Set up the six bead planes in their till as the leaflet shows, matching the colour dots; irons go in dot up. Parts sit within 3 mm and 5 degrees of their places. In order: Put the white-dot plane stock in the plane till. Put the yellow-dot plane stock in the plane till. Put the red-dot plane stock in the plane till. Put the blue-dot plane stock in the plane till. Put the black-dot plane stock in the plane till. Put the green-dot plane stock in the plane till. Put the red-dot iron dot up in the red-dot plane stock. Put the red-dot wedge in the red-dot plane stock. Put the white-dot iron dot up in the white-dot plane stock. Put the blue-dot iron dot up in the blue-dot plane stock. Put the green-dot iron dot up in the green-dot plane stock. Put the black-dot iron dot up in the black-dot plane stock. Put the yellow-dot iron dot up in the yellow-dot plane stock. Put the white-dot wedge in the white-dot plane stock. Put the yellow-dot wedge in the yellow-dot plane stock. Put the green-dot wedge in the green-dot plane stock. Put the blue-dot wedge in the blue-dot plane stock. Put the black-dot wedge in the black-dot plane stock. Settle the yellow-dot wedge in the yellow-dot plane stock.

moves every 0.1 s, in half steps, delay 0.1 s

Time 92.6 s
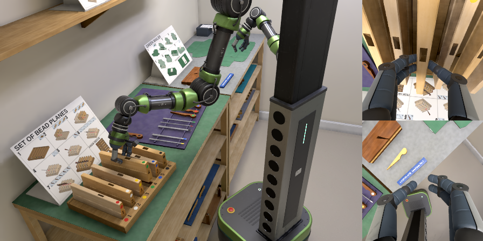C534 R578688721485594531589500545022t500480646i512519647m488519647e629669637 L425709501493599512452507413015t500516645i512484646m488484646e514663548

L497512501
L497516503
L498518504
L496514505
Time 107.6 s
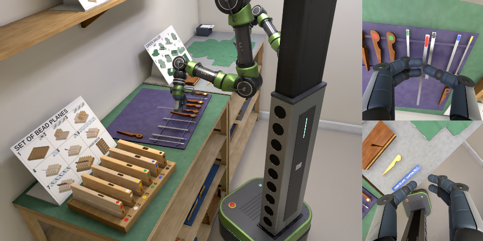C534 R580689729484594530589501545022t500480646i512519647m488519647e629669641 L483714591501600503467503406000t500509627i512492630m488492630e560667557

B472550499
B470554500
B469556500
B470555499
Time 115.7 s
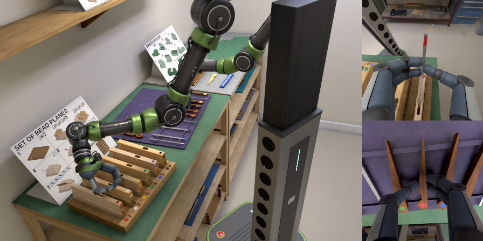C534 R491736634501600503533497594014t500484646i512515647m488515647e569656608 L428699449572563471458506409000t500509627i512492631m488492631e477656506

Rt500505497i500496498m500496498 L464550521497498501500
Rt500510495i500492497m500492497 L467548520
Rt500513494i500490496m500490496 L470542518
L476536514
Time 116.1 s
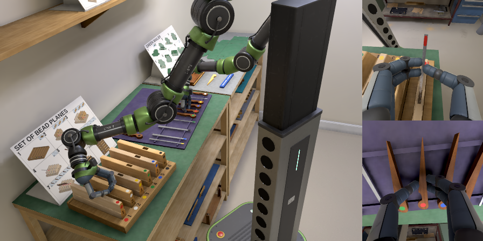C534 R491736634501600503533497594012t500486645i512514646m488515647e569656608 L421707453573562471459505409000t500509627i512492631m488492631e469651506

Rm500490496 L482528512501500503500
L490518509
hold
hold
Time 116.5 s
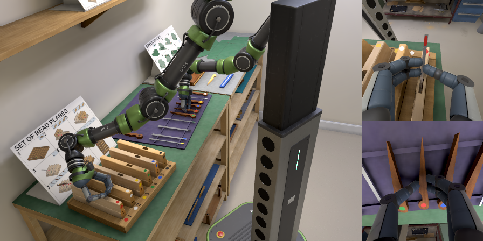C534 R491736634501600503533497594011t500486645i512514646m488514646e569656608 L418713455573562471459505409000t500509627i512492631m488492631e464648506

hold
hold
R503478499t500514494i500488495m500487495 L503498499t500497498i500503498m500503498
R502452496t500515494i500487495 Lt500501500i500501500m500501500
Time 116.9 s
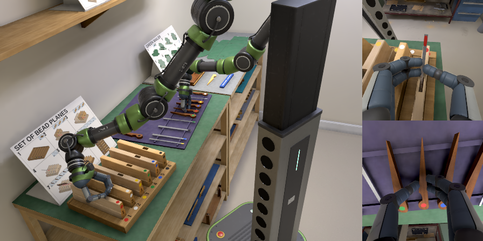C534 R491735634501600503533497594011t500486645i512514646m488514646e569656608 L417713455572563471459505409000t500509627i512492631m488492631e464648506

R497422488497500501500 Lt500501500i500499500m500498500
R490406474494502504500m500486494 Lt500502500i500497500m500497500
R474410445485506509500 Lt500503500i500496500m500496500
R462424418479510513500 L502494501
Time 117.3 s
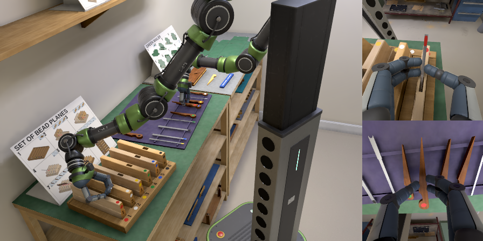C534 R488721629499600500534501594010t500486645i512514646m488514646e572658606 L417713455572563471459505409005t500512628i512489631m488490631e464648506

R449444397471514516500 L493474506i500498500
R446456389470516518500 L484450512t500503500i500495500m500495500
R443464385468516519500 L482426527506500507500t500505501i500494500m500494500
R444466384470514519500 L489418541516500514500
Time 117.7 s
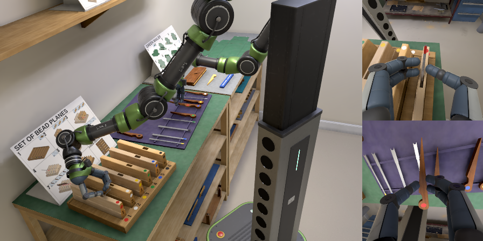C534 R480713613490598485541517590010t500486645i512514646m488514646e572659603 L415708456572563471459505409011t500515628i512486631m488486631e464648506

R444468384470514519500 L512426558530500522500
R446468384470516519500 L534442567542502529500t500502501
R446466384468516519500 L550456575548502534500
R444466384468516519500 L555462574549502537500
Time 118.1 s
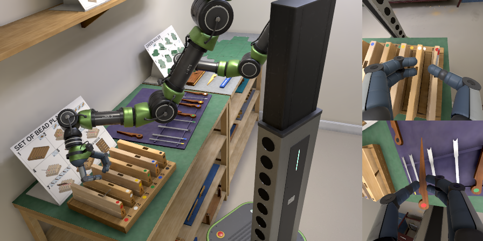C534 R469707592477592469545538581010t500486645i512514646m488514646e572660598 L417696466561577484457515411019t500519629i512482631m488482631e473654509

R442468383470516519500 L554464576549502537500
R442468385470516519500 L554464576551502538500
R442470385470516519500 L554466576552502536500
R443468385469516521500 L555466574552502536500
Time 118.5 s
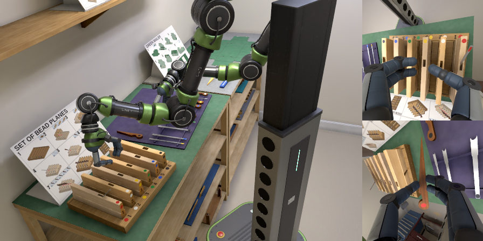C534 R458701571464582456547557567010t500486645i512514646m488514646e571660593 L425690481541591508450530419020t500519629i512482631m488482631e488662511

R444470384469516521500 L555466574552500536500
R444470384470516519500 L553468574552500536500
R443470385470516519500 L552470571550500535500
R442468385471518520500 L548472565546502534500
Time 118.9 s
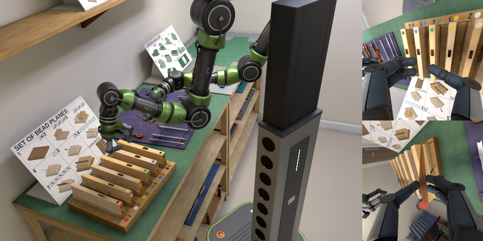C534 R445695547450566444545575548010t500486645i512514646m488514646e567658586 L435684496518590539439541432020t500519629i512482631m488482631e506667513

R443470387471518520500 L539476554538502528500
R447472392472516518500 L530484542529500519500
R456478411476514514500 L519502532517500512500
R466484433483510510500 L512520527
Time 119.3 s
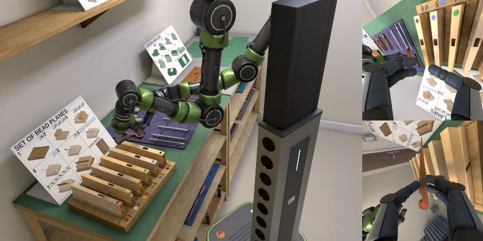C534 R436690530439551440540586532010t500486645i512514646m488514646e562655580 L440680504507584554433544440020t500519629i512482631m488482631e515669516

R482490461490506507500 L507530525504500502500
R494494484 L507534525
L507534525
L507530523t500496500i500505500m500505500
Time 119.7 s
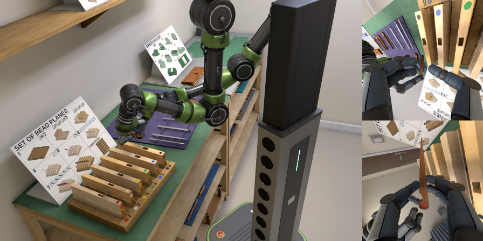C534 R432688523435546439538589526010t500486645i512514646m488514646e556651576 L440687509506582556433545441020t500519629i512482631m488482631e521669519

L507520514t500495500
L504508506t500495500i500505500m500506500
Lt500495500i500506500m500506500
Lt500495500i500506500m500506500
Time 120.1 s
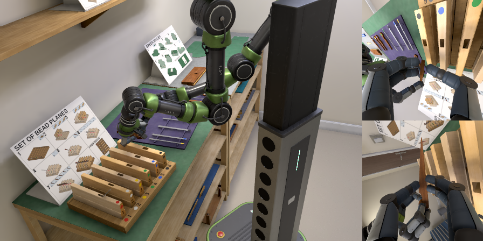C534 R432688523435546439538589526010t500486645i512514646m488514646e556651576 L441689511506582556433545441008t500514630i512487631m488488631e523669520

R503498499 Lt500495500i500506500m500506500
Lt500495500i500506499m500501499
Lt500498498i500502498m500502498
Lt500494495i500504496m500505496
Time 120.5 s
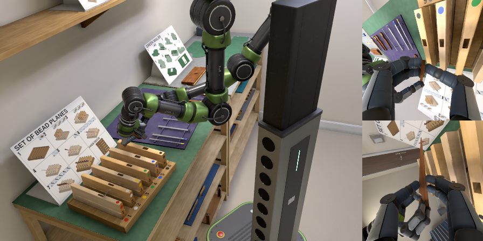C534 R432688523435546439538589526010t500486645i512513646m488514646e556651576 L441689511506582556433545441002t500510630i512491632m488491631e523669520

Lt500491493i500507495m500509495
Lt500490493i500508495m500509495
hold
hold
Rt500507497i500494497m500493497 Lt500489493i500509495m500510495
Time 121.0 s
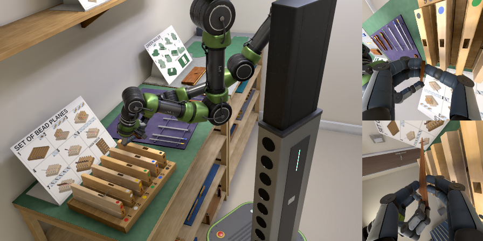C534 R432688523435546439538589526012t500485645i512514646m488514646e556651576 L441689511506582556433545441000t500509628i512492630m488492630e523669520

R504498500t500499500i500499500m500499500
Rt500498500i500501500m500501500 Lt500489492
Rt500498500i500503500m500503500
Rt500497500i500504500m500504500
Rt500497500i500504500m500504500 Lt500489493
Rt500497500
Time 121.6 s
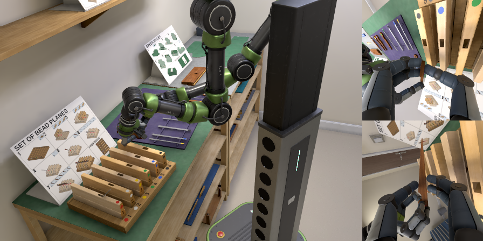C534 R432688523435546439538589526019t500482645i512518646m488518646e556651576 L441689511506582556433545441000t500509628i512492630m488492630e523669520

Rt500498500i500502500
Rt500498500m500501500
Ri500501500
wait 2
R515490511 L493502486496500498500
R536476533 L480506461491498496500
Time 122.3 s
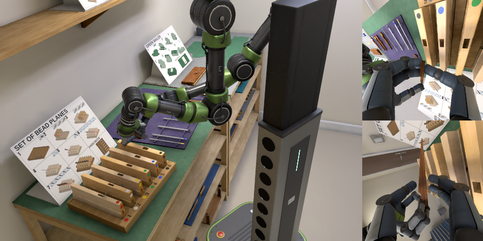C534 R433688523435546439538589526024t500479645i512520646m488520646e557652576 L440689511506583556433545441000t500509628i512492630m488492630e523669520

R556472562505500498500 L469504432482496492500
R570478585511498494500 L469492406470494484500
R571490601517494490500 L471480391459494480500
R567500610521494487500 L472472385452492475500
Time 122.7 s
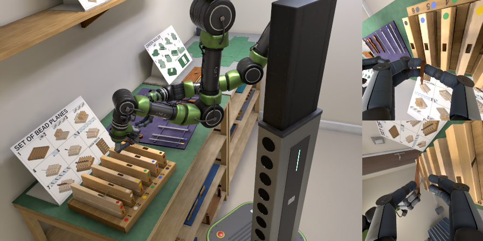C534 R443684536437551441540586531024t500479645i512520646m488520646e571660582 L435689496512590543438540433000t500509628i512492630m488492630e511668515

R564508613524492486500 L473472383450492474500
R561512614524492484500 L473472383450492476500
R561514614526492485500 L473474383451492476500
R562514612527492483500 L475474384450492476500
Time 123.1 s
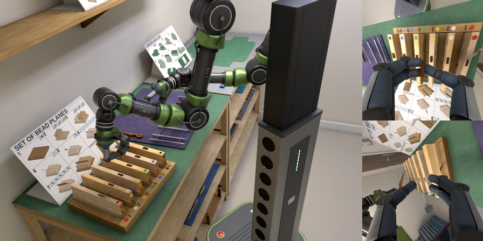C534 R454686557445564447546577545024t500479645i512520646m488520646e579664588 L430685474524596516447527420000t500509628i512492630m488492630e497665509

R564514613527492483500 L476476387451492476500t500490494i500510495m500510494
R564514613527492483500 L478482392453494477500
R563514615526492485500 L480498411462496481500
R561512614526492485500 L487522440473496486500
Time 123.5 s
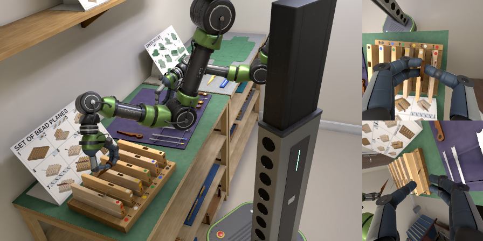C534 R465689577453577457550563559024t500479645i512520646m488520646e584665592 L425682455538592492454512412000t500509628i512492630m488492630e487661505

R562512612524492484500 L494532469484498493500
R562514612525492483500 L501524487
R562514612527492483500
R561514614527490483500
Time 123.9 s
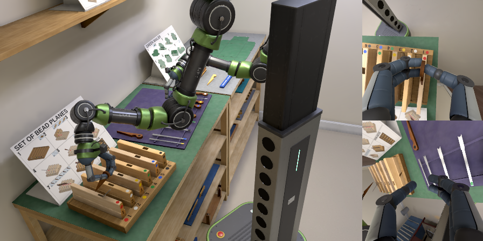C534 R475692595462586466553551568024t500479645i512520646m488520646e585665595 L424686451541590487455507411000t500509628i512492630m488492630e486661505

R562512612526490485500
R562512612526490485500
R560512612526492485500
R560514612527492483500
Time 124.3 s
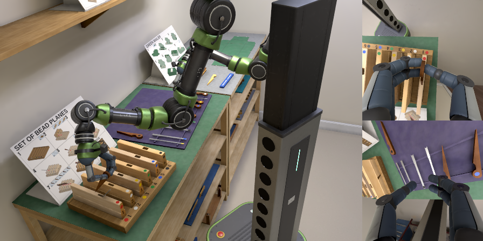C534 R487695619472594480553532578024t500479645i512520646m488520646e585664600 L424686451541590486455507411000t500509628i512492630m488492630e486661505

R560514612527492483500
R562514612527492483500
R560514612526492485500
R559514609524492484500
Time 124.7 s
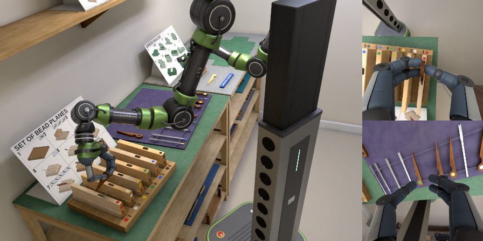C534 R498698639482598495552514584024t500479645i512520646m488520646e584663605 L424686451541590486455507411000t500509628i512492630m488492630e486661505

R552512595521492487500
R541508575518494488500
R528504550512496492500
R517502525
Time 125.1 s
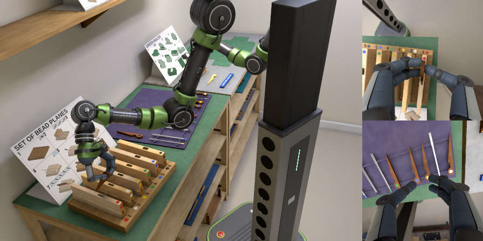C534 R505700653488599504549502587024t500479645i512520646m488520646e584662609 L424686451541590486455507411000t500509628i512492630m488492630e486661505

hold
L503498499
hold
hold
L511506496502502501500
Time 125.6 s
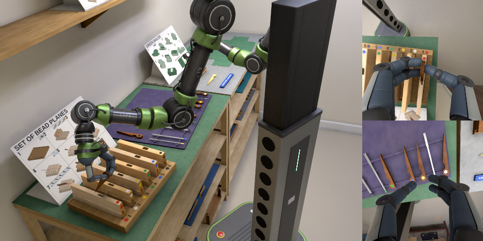C534 R506700655490599506549500587024t500479645i512520646m488520646e583662610 L424686451541590486455507411000t500509628i512492630m488492630e486661505

R503498499 L518512493
L525516489503502499500
L522514490503502499500
L517512490
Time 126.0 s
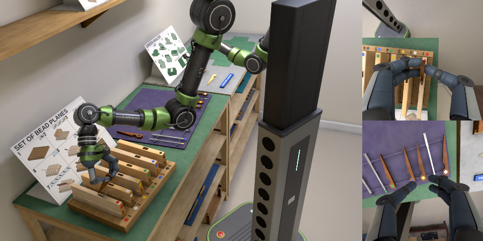C534 R506700655490599506549500587024t500479645i512520646m488520646e583662610 L427689449541590487454508412000t500509628i512492630m488492630e489662505

L512510492
L508506492
L505502493
L504502495
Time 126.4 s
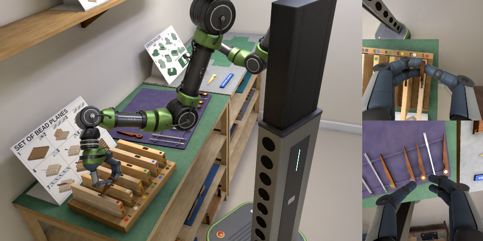C534 R506700655490599506549500587024t500479645i512520646m488520646e583662610 L428691448541590487454509412000t500509628i512492630m488492630e490662505

L503502497
L504506502
L503508503
hold
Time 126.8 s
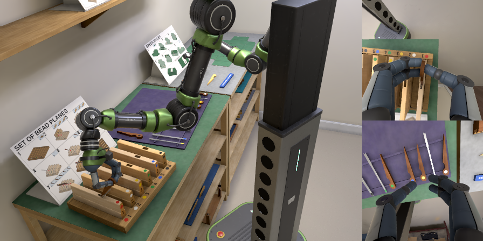C534 R506700655490599506549500587024t500479645i512520646m488520646e583662610 L428692448541590487454509412000t500509628i512492630m488492630e490662505

hold
hold
L496510505t500492496i500509494
L487522510t500494498i500507496m500508496
L476536514t500496499i500506496m500506496
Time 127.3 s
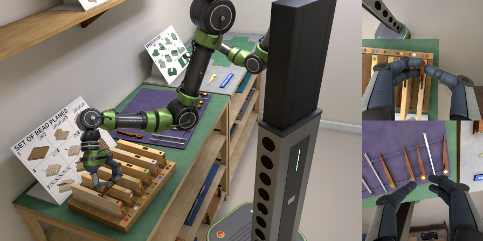C534 R506700655490599506549500587024t500479645i512520646m488520646e583662610 L428693449541590487453509412000t500510628i512492630m488492630e490662505

L470544518t500497499i500505497m500505497
L465550520t500497499i500504497m500504497
L464550521t500498499
L468546519i500503498m500503498
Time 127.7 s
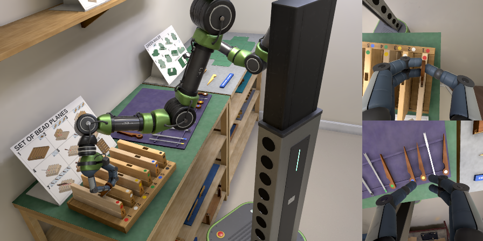C534 R506700655490599506549500587024t500479645i512520646m488520646e583662610 L422702452541590487454509412001t500511629i512492630m488492630e486661506

L473538517
L482528512i500502499
L488520508i500502500m500502499
L493514506
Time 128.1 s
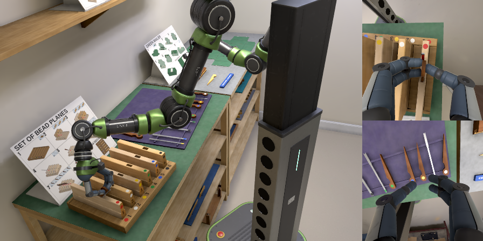C534 R506700655490599506549500587024t500479645i512520646m488520646e583662610 L417708455541590487454509412002t500511630i512492629m488492630e483660506

L496512505
Li500501500
hold
hold
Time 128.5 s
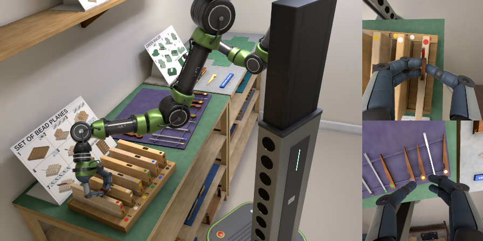C534 R506700655490599506549500587024t500479645i512520646m488520646e583662610 L415710455541590487454508412002t500511630i512492629m488492630e483659506

L502504501t500496498
L499506502t500495498i500502500m500503498
L499508502t500495497
L499508502
hold
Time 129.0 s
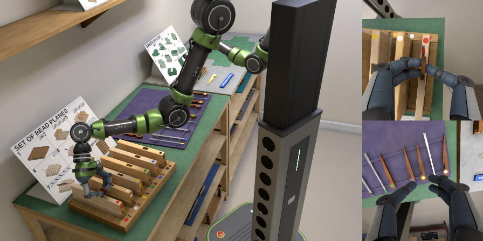C534 R506700655490599506549500587024t500479645i512520646m488520646e583662610 L415710455541590487454508412001t500511629i512492629m488493630e482659506

Lt500496498
hold
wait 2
L502504501
L499506502t500494497i500503500m500504499
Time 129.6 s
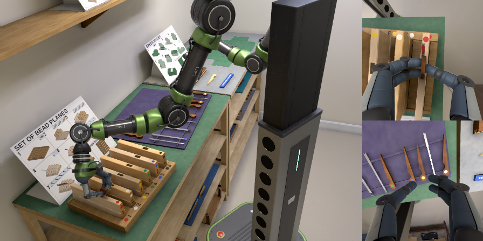C534 R506700655490599506549500587024t500479645i512520646m488520646e583662610 L414711456541590487454508412001t500511629i512492629m488493629e482659506

Lt500493496i500504500
L502506501
Li500504499
hold
hold
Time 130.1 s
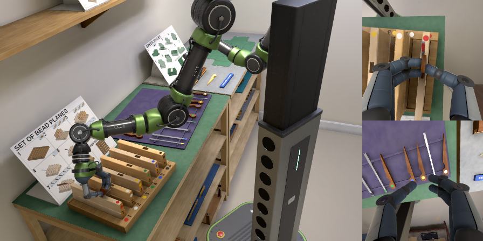C534 R506700655490599506549500587024t500479645i512520646m488520646e583662610 L414711456541590487454508412001t500510629i512492630m488493629e481659506

L510506498
L516506494
hold
L513506495t500495497i500503500m500503499
Lt500498499i500501500m500501500
